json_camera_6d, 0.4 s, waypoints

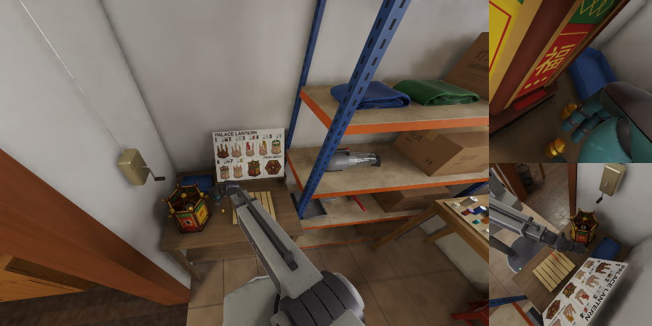R -167 222 976, 0 71 70, -81 -42 42, 28, tips 15 27 121, 23 73 123, 6 67 122, -8 29 70, -18 31 62. Base. Camera 880, 0 -72 -70
{"arm": {"position": [-0.167, 0.222, 0.976], "rotation": [-0.592, 0.565, -0.575, -0.806, -0.418, 0.419], "gripper": 0.028, "thumb": [0.015, 0.027, 0.121], "index": [0.023, 0.073, 0.123], "middle": [0.006, 0.067, 0.122], "ring": [-0.008, 0.029, 0.070], "little": [-0.018, 0.031, 0.062]}, "base": [0.000, 0.000, 0.000]}

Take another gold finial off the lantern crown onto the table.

{"arm": {"position": [-0.176, 0.156, 0.887], "rotation": [-0.885, 0.326, -0.334, -0.467, -0.624, 0.627], "gripper": 0.028, "thumb": [0.015, 0.026, 0.122], "index": [0.023, 0.069, 0.123], "middle": [0.006, 0.069, 0.123], "ring": [-0.009, 0.031, 0.077], "little": [-0.018, 0.032, 0.069]}, "base": [0.000, 0.000, 0.000]}
